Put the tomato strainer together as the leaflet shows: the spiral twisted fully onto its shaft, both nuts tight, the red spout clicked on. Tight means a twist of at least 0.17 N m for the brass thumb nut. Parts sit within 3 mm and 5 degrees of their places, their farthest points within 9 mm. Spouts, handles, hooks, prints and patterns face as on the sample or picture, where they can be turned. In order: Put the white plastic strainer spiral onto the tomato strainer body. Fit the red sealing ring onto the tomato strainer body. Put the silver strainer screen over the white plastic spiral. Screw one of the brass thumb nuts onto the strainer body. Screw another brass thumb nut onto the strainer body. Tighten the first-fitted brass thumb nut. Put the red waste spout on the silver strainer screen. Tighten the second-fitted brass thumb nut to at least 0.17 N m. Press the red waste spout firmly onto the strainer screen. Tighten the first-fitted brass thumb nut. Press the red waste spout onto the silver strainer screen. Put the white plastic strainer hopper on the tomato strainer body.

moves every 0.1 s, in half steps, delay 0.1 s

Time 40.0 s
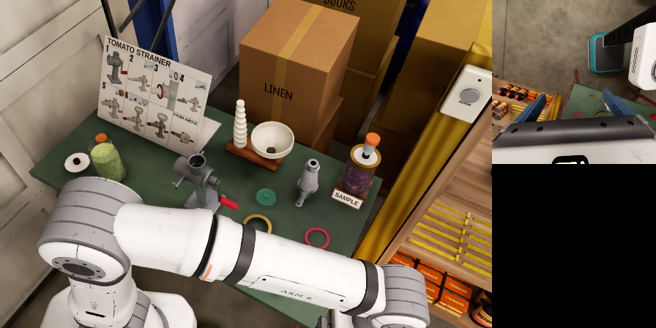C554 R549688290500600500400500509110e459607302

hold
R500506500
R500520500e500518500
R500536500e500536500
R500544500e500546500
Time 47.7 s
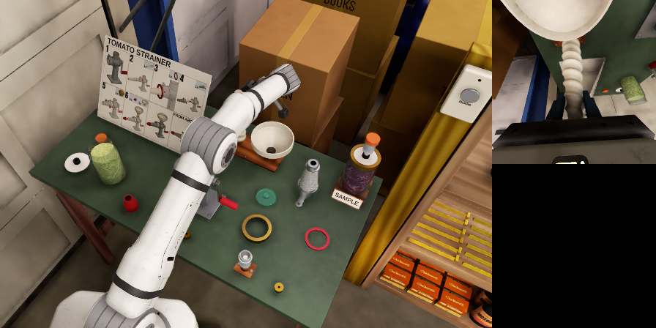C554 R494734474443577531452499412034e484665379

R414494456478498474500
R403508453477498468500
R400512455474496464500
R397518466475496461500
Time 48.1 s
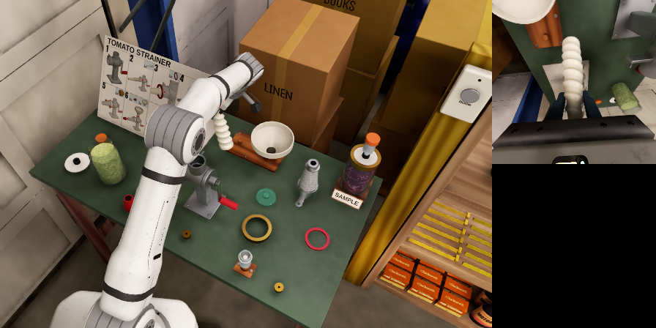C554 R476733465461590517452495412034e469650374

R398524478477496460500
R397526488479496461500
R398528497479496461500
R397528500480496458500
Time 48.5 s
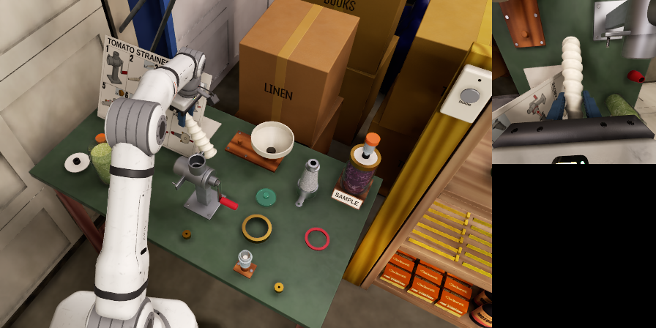C554 R454738461488599500453495412034e452645374

R398526497481496455500
R401524490480496454500
R407522482477498450500
R423520466476500449500
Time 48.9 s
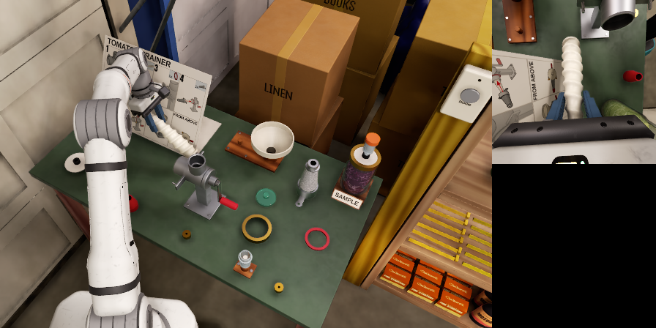C554 R433744459522597485455497411034e433652381

R440516451475502447500
R462510441476502449500
R478508440478502455500
R490506452483504466500
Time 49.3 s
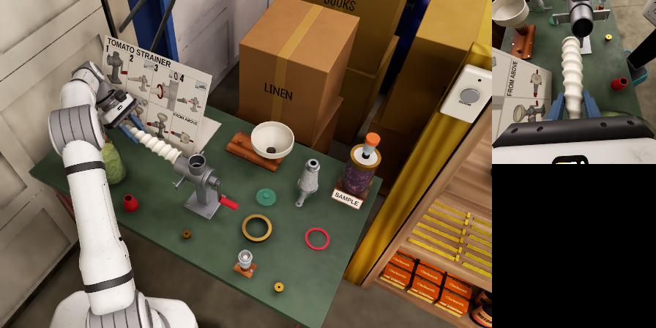C554 R421747449555578470453499412034e416662385

R495502467489504479500
R499502484495502489500
R500500493498500497500
hold
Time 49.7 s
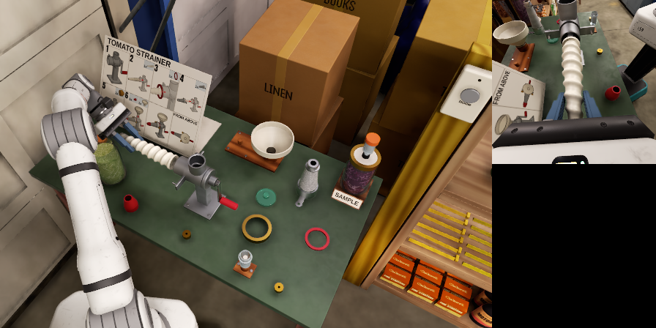C554 R421748443565567464451500413034e411666386

hold
R502498499499500498500
R505498497
R510500493499498498500
R515500490
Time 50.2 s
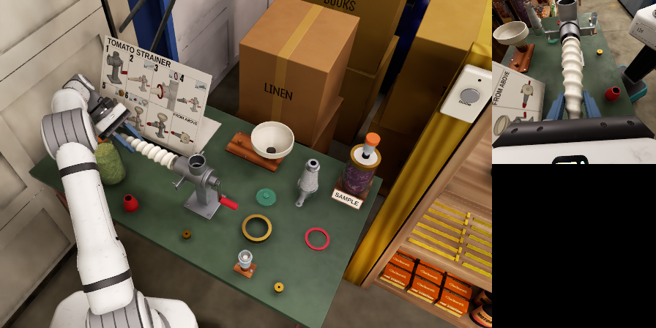C554 R421748443565567464452500413034e411666386

R517498489
R518498488
R520498490
R523498488
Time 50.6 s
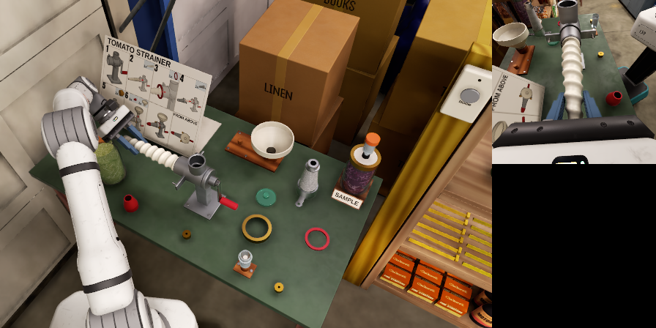C554 R424748441565567464453500412034e413663385

R528500484
R530500483
R533500481
R536500479
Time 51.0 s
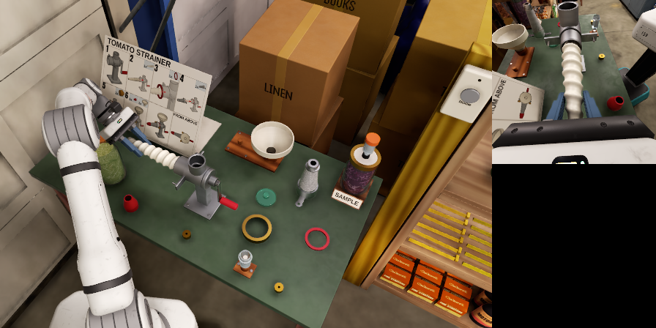C554 R428748439565567465453500412034e415660384

R540500477
R541500478
R541498478
R536498479
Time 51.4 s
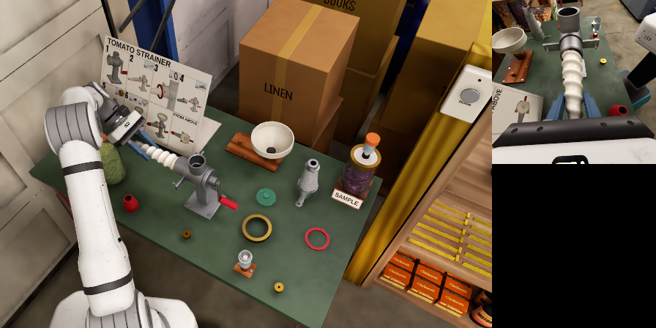C554 R434748435566567465453500412034e418656382

R531500482
R526500485
R525500486
R523500488
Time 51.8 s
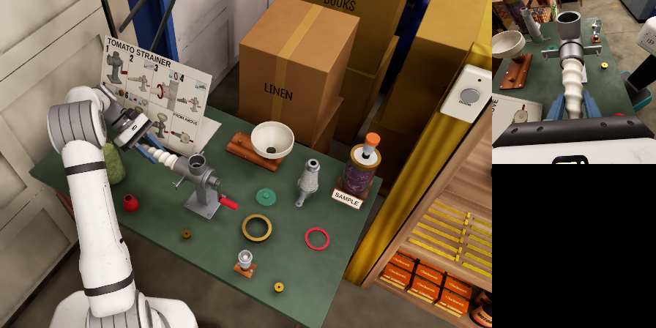C554 R439748433565567465453500412034e421654380

R523500488
R521500489
R518500491
R513500491
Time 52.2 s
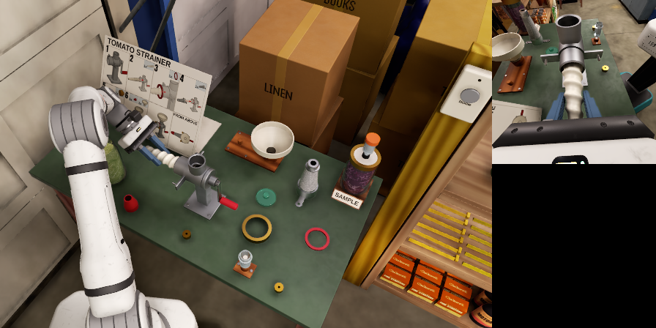C554 R443748431565567464452500412034e422652379

R510500493
hold
hold
R508500495
R510500493
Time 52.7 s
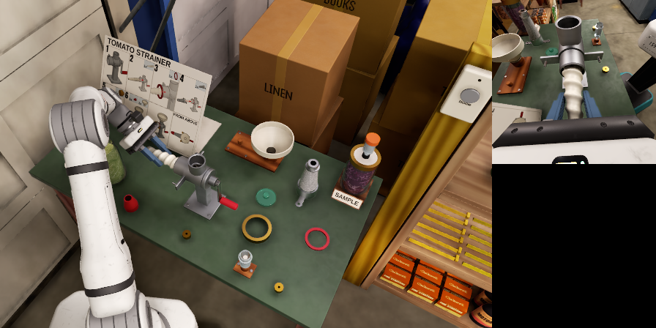C554 R443748430565567465453500412034e423652379

R512500492
hold
hold
R508500495
hold
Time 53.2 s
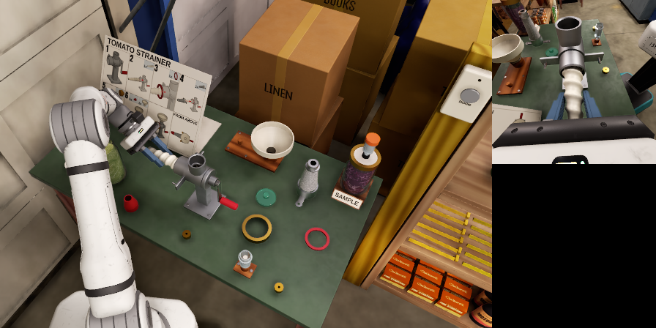C554 R444748430565567465453500412034e423651379

hold
R502498499500500500500
hold
hold
hold
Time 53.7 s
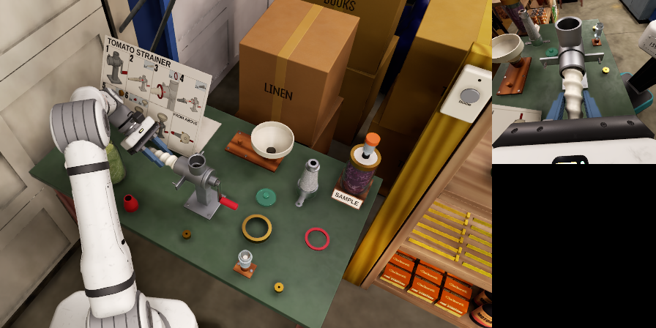C554 R444748430565567465453500412034e423651379

R500498500
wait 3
R500498500500500500510
R500500500
hold
hold
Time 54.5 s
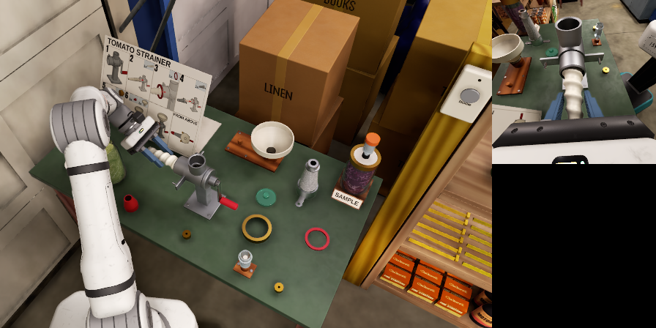C554 R444748430565567465453500412043e423651379

hold
hold
R498488501499500498516
R497472502499502498540
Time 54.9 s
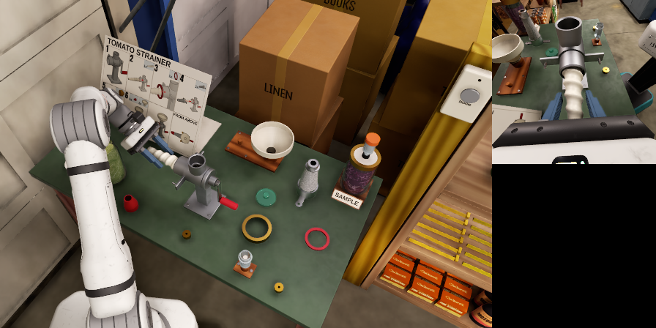C554 R444748430565567465453500412048e423651379

R496452500501504502536
R501436497504506502500
R525428484508512505500
R551430469510518505500
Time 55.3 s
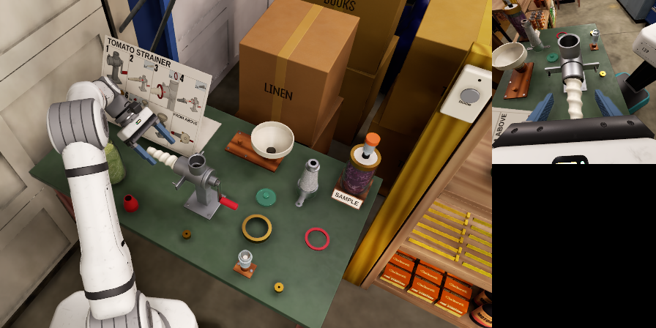C554 R444737430564568464450501414084e424648376

R576436455513526508500
R586442449515528509500
R594454444517530511500
R597468440517532511500
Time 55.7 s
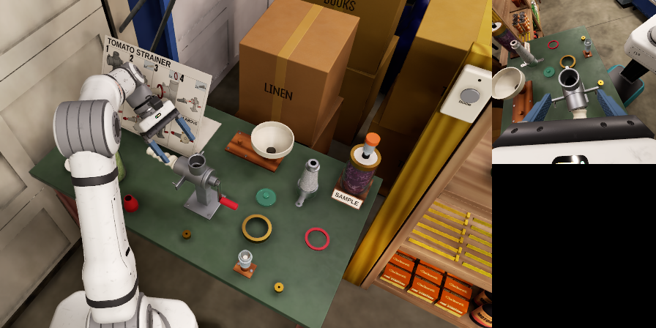C554 R460724421552576460434505425089e435636364

R601486442517534511500
R601502446517534511500
R602520451518534510500
R603534453519534507500
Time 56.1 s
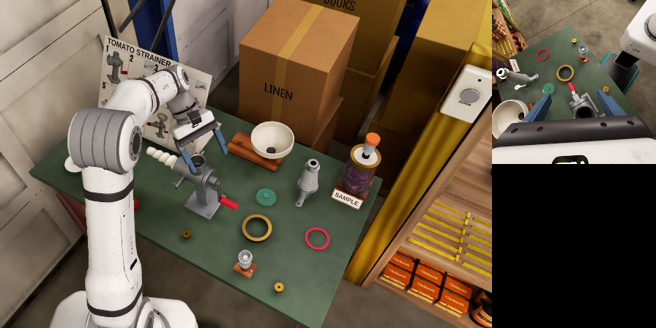C554 R482722409535585459417507444089e447629352

R602546458519534507500
R601554461519534507500
R601558465520534506500
R598562467520532506500
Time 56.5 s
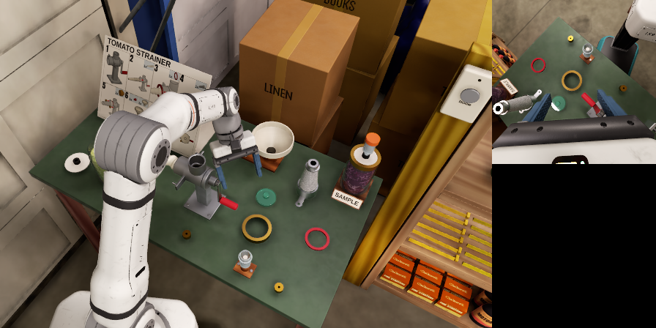C554 R504733400520592465406508468089e458628348

R596564469520532506500
R596566469520532506500
R599566469522532505500
R597568470521532503500
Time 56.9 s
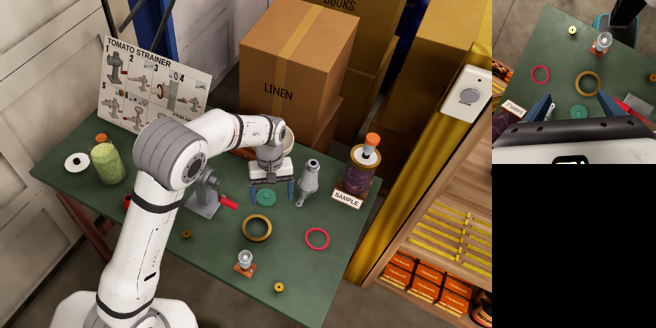C554 R524747393508597476400506493089e472633348

R597568470521532503500
R597568473523532502500
R594566472522532500500
R585560473519528500500
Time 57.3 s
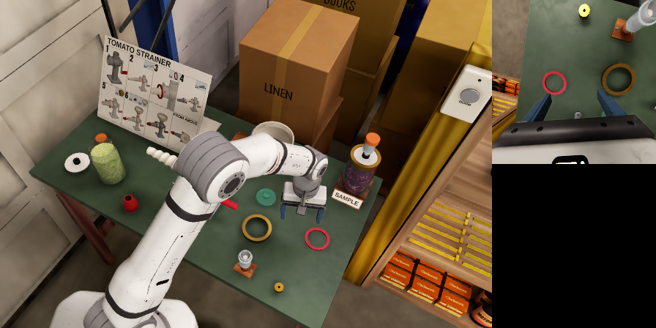C554 R545761387501600490402503518089e489640347

R566546481514522500500
R542530487510514501500
R520512494
R506504498
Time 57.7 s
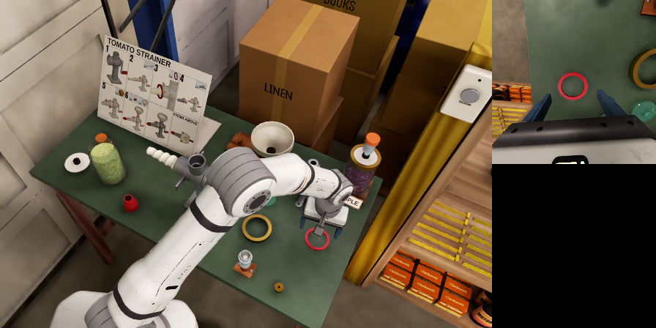C554 R557770383499600500405500532089e500648345

hold
hold
R498508501
R498518501
R498534501
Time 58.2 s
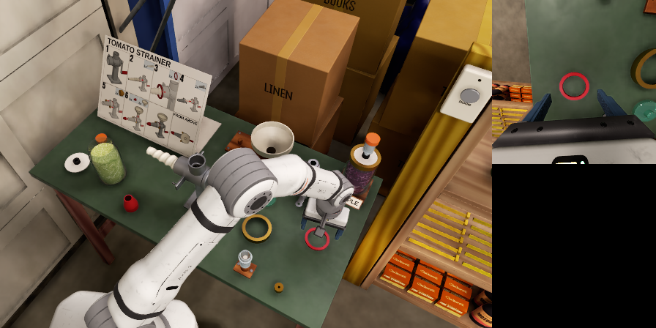C554 R558771383500600500405500532089e501649345

R500546500
R500546500
R500536500
R500522500
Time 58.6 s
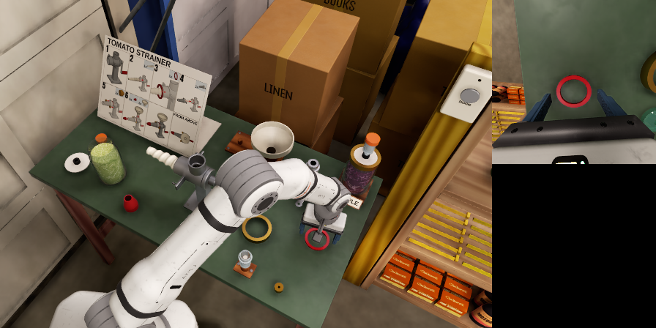C554 R558779383500600500405500532089e504653347

R499512498
hold
hold
R500500500
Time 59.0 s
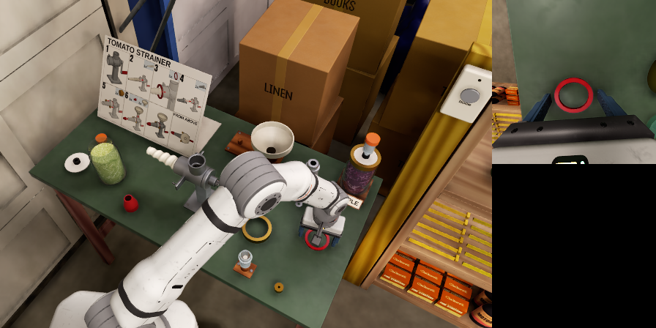C554 R558783383500600500405500532089e506655348

R500500500500502500465
hold
R500500500500500500500
hold
hold
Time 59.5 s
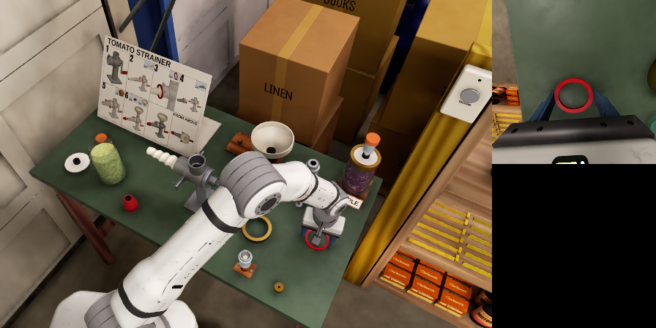C554 R558783383500600500405500533069e506655348

hold
hold
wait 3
R500490500
R497476502
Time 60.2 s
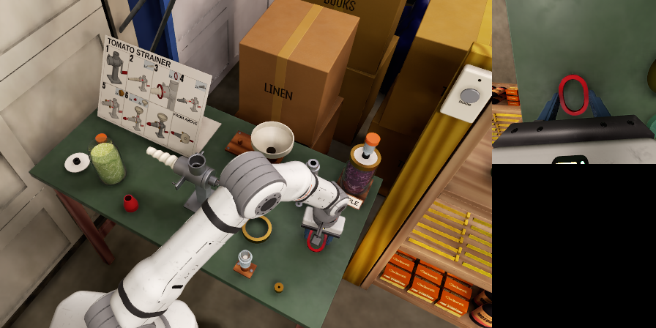C554 R558783383500600500405500532054e506655348

R484456513497496499500
R468442528493490500500
R447438546487484499500
R431440559484480498500
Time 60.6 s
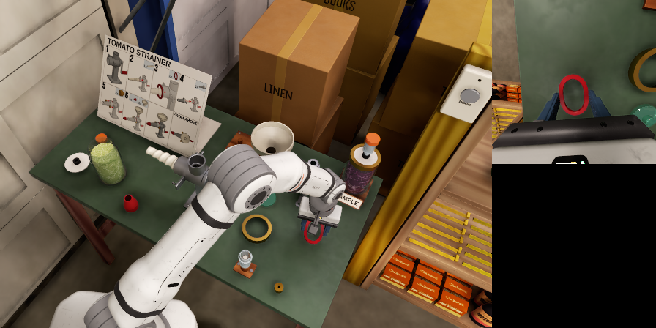C554 R553773387500600496404501528054e501650348

R422442567482478498500
R419442569482478498500
R419442569482478498500
R418444568482478498500
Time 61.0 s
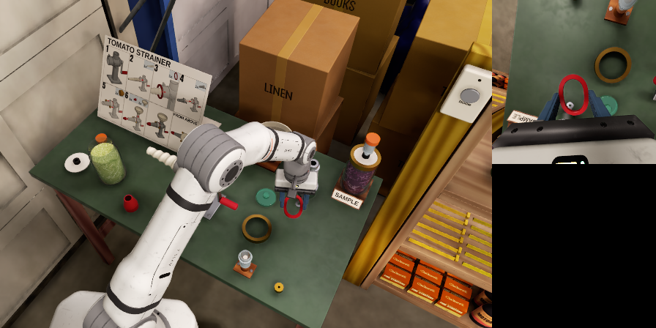C554 R536760401504599484401506512054e488644355

R416444569482478498500
R416444569482476498500
R414444565483476496500
R413446564483478496500
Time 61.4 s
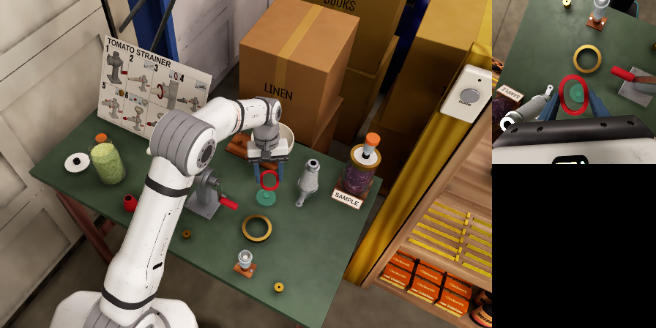C554 R519748416511595472401509493054e475643362

R410448560483478496500
R408452560482478495500
R407452558484476494500
R404454555484476494500
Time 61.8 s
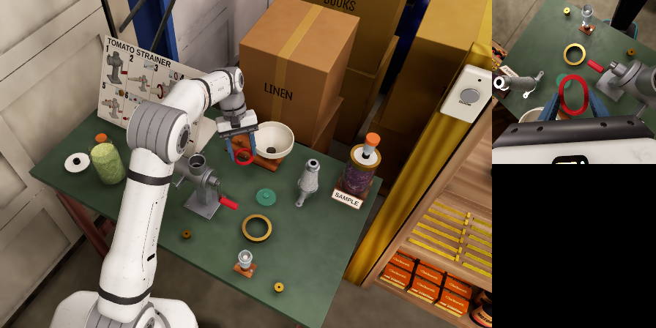C554 R499737429520591463404511476054e463644369

R400460548483478496500
R393468541482478495500
R389472534482476495500
R386478526482476495500
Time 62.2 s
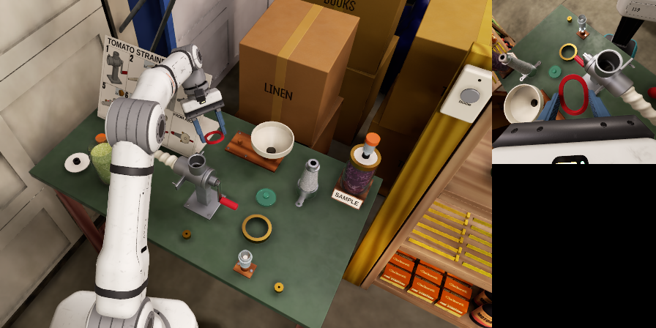C554 R477729439531584456410511458054e451647376

R385486522482476495500
R384494516481476493500
R382500510481476493500
R382510502481476493500
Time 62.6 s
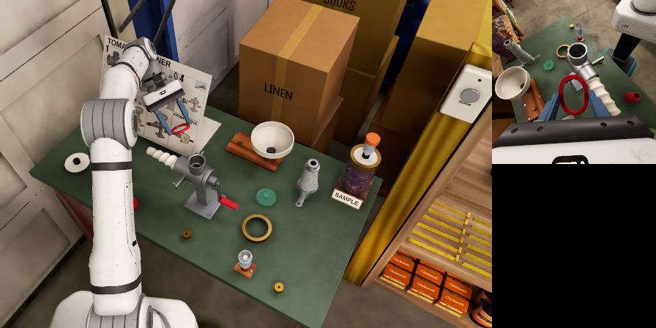C554 R453727443543576452420508441054e436652382

R392526499480472491500
R405542497479468490500
R426562496478464488500
R445574493479462485500
